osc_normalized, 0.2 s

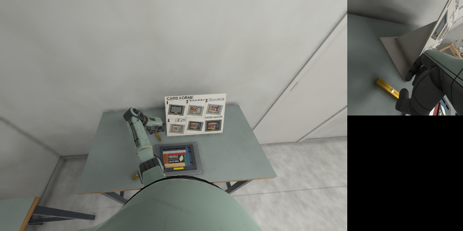R 611 217 61, -15 -13 -98, 62 -79 2, 11, tips 22 35 128, 23 78 130, 8 53 89, -13 49 80. Base. Head 10 50. Camera 107 14 877, 63 11 -77, 17 -99 0

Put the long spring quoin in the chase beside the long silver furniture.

[0.015, 0.034, -0.057, -0.035, 0.074, 0.016, 0.82, 0.000, 0.000, 0.000, 0.000, 0.000, 0.000, 0.000, 0.000, 0.000, 0.000, 0.000, 0.000, 0.000, 0.000, 0.000, 0.000, 0.000]
